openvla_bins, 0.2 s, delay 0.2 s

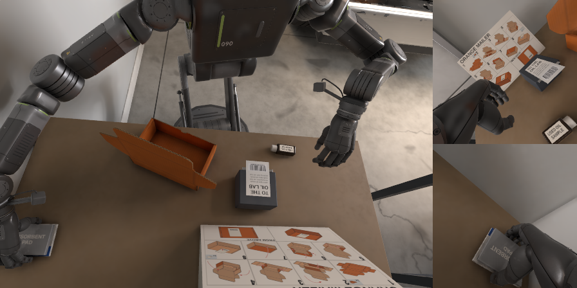R -520 271 652, -11 41 90, 1 91 -41, 83, tips 15 -2 124, 21 96 125, 4 96 125, -13 95 121, -28 94 107. L 309 28 704, -13 50 86, 24 -82 52, 32, tips 15 -23 124, 21 -70 126, 4 -71 125, -12 -71 122, -27 -74 110. Base. Camera 1570, 10 -41 -90

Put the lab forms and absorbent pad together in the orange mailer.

128 128 128 128 128 128 174 128 135 128 128 124 128 128 126 128 129 125 128 128 128 128 128 128 128 128 128 128 86 128 128 128 128 128 128 128 128 128 128 128 128 128 128 128 128 128 128
